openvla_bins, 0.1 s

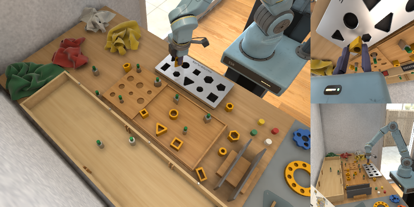R 97 -169 844, 4 51 86, 34 80 -49, 31. Base. Camera 737, -3 -50 -87

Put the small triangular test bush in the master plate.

125 118 138 128 128 128 0 128 128 128
